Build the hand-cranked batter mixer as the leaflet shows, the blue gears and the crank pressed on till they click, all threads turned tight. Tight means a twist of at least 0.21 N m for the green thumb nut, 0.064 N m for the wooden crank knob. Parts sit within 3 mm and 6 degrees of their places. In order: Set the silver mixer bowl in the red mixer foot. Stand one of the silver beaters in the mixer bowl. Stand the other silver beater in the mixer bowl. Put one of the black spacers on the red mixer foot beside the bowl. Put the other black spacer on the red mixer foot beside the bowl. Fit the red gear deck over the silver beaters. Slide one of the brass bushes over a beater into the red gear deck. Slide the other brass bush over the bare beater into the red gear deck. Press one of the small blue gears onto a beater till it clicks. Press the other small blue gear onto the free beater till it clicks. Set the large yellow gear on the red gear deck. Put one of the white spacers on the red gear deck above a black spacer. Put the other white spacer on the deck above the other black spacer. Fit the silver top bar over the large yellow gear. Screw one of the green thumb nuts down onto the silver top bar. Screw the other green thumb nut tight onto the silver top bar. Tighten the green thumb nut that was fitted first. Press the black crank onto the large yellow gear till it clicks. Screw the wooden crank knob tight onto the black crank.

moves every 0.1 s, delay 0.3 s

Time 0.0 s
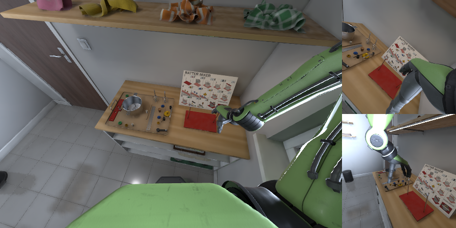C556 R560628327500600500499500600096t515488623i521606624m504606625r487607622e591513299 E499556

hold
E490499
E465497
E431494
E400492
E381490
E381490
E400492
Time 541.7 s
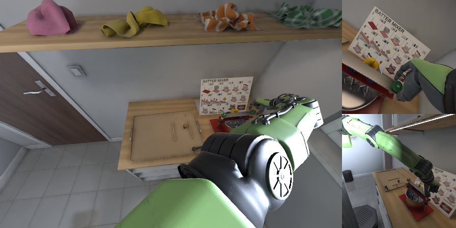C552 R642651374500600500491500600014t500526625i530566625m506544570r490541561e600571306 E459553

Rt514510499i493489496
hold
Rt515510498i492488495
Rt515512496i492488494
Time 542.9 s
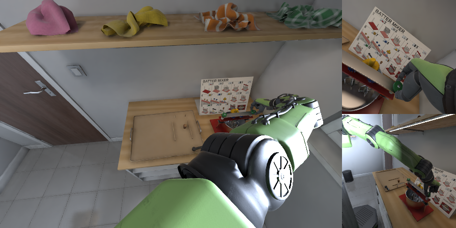C553 R642651374500600500490500600011t509527624i518563625m506544570r490541561e600571306 E459553

Rt495498500i507503500
Rt487503500i513497500
Rt484507500i515493500
Rt489509500i510492500
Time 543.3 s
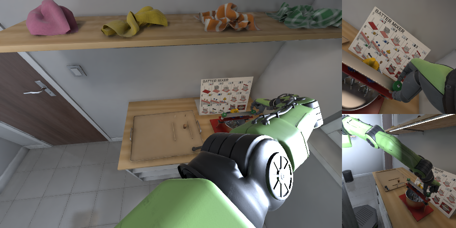C552 R642651374500600500491500600018t515523624i516569625m506544570r490541561e600571306 E459553

Rt499511500i501490499
Rt508515499i493486497
Rt513516497i491483494
Rt514511499i493488496
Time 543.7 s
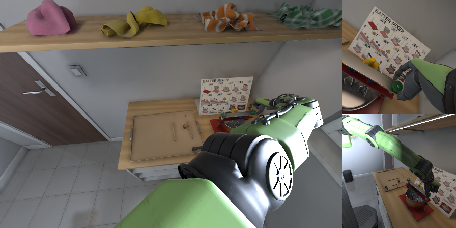C552 R642651374500600500491500600011t499528624i532564625m506544570r490541561e600571306 E459553

Rt514510498i493489495
Rt515510498
Rt515512497i493488494
Rt516513496i493488494
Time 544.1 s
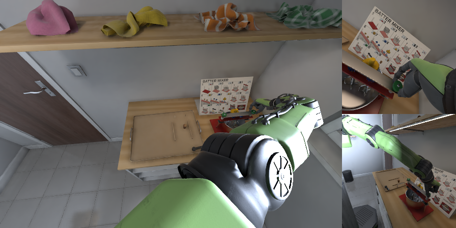C552 R642651374500600500491500600003t501533624i529558625m506544570r490541561e600571306 E459553

Rt516514495
Rt516515495i494487494
Rt516516495
Ri497485495
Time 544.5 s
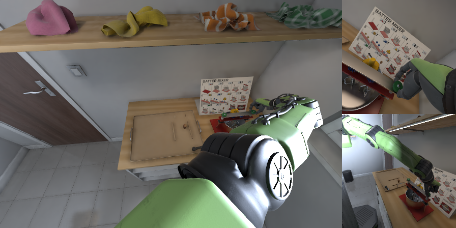C552 R642651374500600500490500600007t503530624i525560625m506544570r490541561e600571306 E459553

Rt508498500i496503500
Rt507495500i497506500
Ri498506500
Rt498497500i504503500
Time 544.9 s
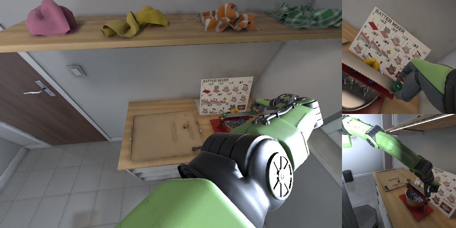C553 R642651374500600500490500600011t509527624i518563625m506544570r490541561e600571306 E459553

Rt489501500i511499500
Rt484505500i515495500
Rt486508500i513493500
Rt495510500i505491499
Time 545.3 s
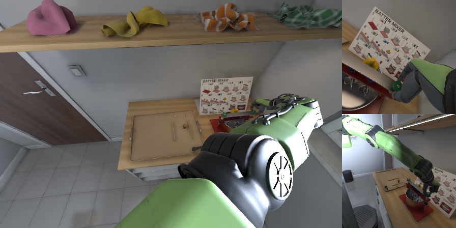C552 R642651374500600500491500600019t515522624i516569625m506544570r490541561e600571306 E459553

Rt505513499i496487497
Rt512517498i491484495
Rt515511499
hold
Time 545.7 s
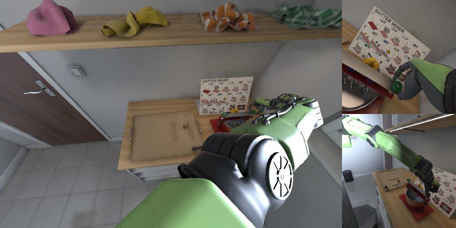C552 R642651374500600500491500600009t498529624i532562625m506544570r490541561e600571306 E459553

Rt515511498i493488495
Rt516512498
Rt516512497i492488495
R500500500t518513496i493488494
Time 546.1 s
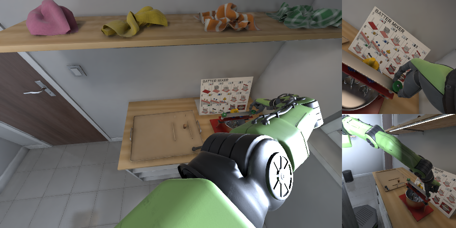C552 R642651374500600500491500600004t501532624i529558624m506544570r490541561e600571306 E459553

Rt518515495i493487494
Rt517516495i495486494
Ri496485495
Rt510517495i498485495
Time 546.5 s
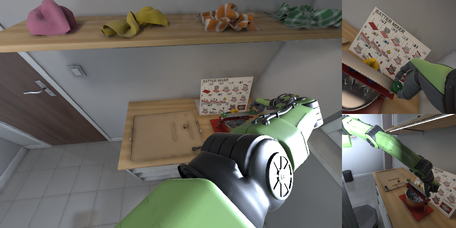C552 R642651374500600500490500600008t503529624i524561625m506544570r490541561e600571306 E459553

Rt509510497i499492497
Rt508499500i499502500
Rt508495500i499506500
hold
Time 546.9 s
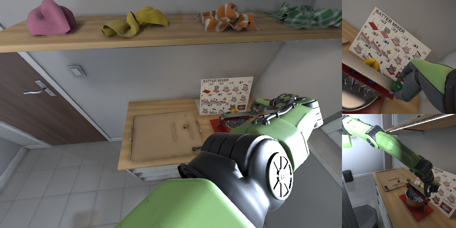C552 R642651374500600500490500600012t508527624i516563625m506544570r490541561e600571306 E459553

hold
hold
hold
hold
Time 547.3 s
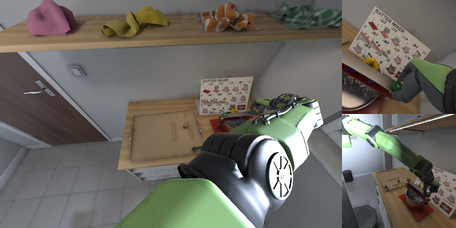C552 R642651374500600500490500600019t515522624i515569625m506544570r490541561e600571306 E459553

Rt499501500i500501500m500499503r500499503
Rt499501501m500499504r500499505
Rt499499501i500503501
Rm500500502
Ri500502500
R500501500
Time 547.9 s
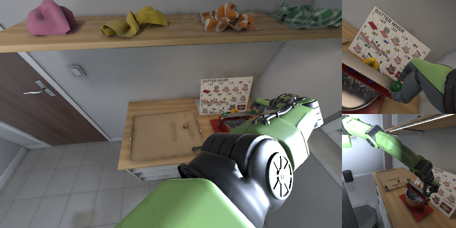C552 R642651374500600500491500600019t516522624i515570625m506543572r490540564e600571306 E459553

hold
R499501499
hold
hold
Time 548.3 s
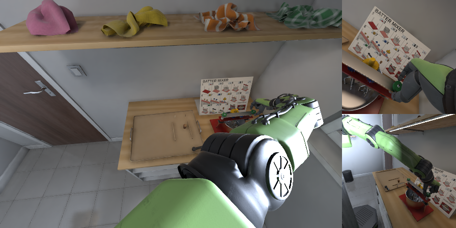C552 R642652374501600500491500600022t515521625i515573625m507543574r490540566e600571306 E459553

R500500500
R500501500
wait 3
R499501500
hold
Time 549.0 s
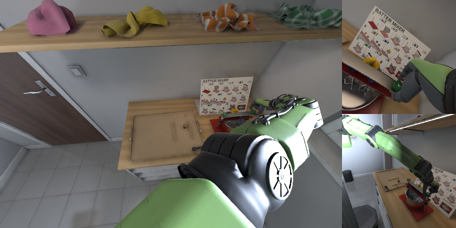C552 R642652374501600500491500600022t515521625i515573625m507543574r490540566e600571306 E459553

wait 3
R501499500
R501498500
hold
R500497500
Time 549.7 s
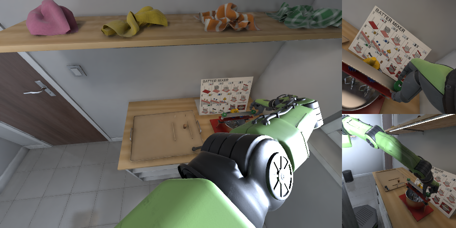C552 R642652374500600500491500600022t515521625i515573625m507543574r490540566e600571306 E459553

R500497500
R500498500
hold
hold
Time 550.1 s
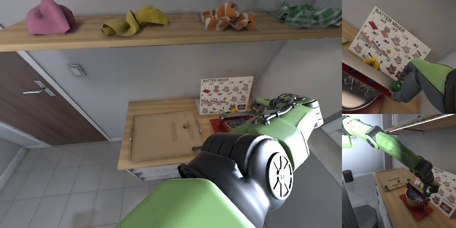C552 R642651374500600500490500600022t515521625i515573625m507543574r490540566e600571306 E459553

Rt500506500i500496500
hold
Rt500506499i500496500
Rt500501499i500496500
Ri500496500
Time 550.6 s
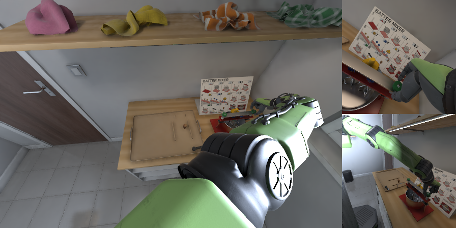C552 R642651374500600500490500600019t515523625i515571625m507543574r490540566e600571306 E459553

Ri500496500
Rt500503500i500498500
Rt501510498i501492498m500500498r500500498
Rt501512498i501490497m500500497r500500497
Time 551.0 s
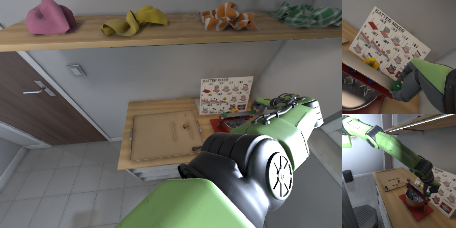C552 R642651374500600500491500600016t515524624i515567625m507543574r490540566e600571306 E459553

Rm500500497
Rt500513497i501489497m500500497r500500497
Rm500500497r500500497
Rm500500497
Rm500500497r500500497
hold
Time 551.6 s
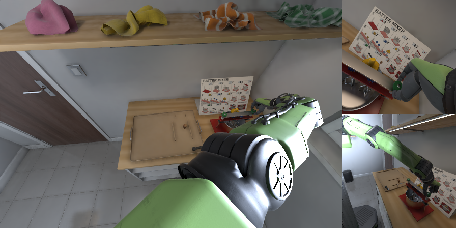C552 R642651374500600500491500600013t516526624i515566625m507543571r490540563e600571306 E459553

Rm500500497r500501497
hold
Rm500500497r500501498
hold
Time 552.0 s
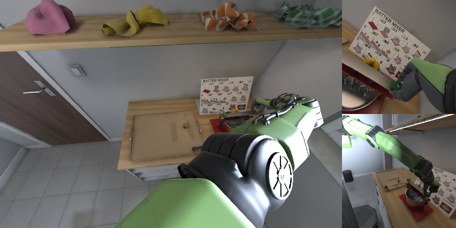C552 R642651374500600500491500600013t516526624i515566625m507543567r490540559e600571306 E459553

hold
Rt500506499i501494499
Rt500501500i501500500m500500501r500500501
Rt500498500i500501500
Rt500497500i500503500
Rt500497500i500503500
Ri500503500
Rm500500503r500499503
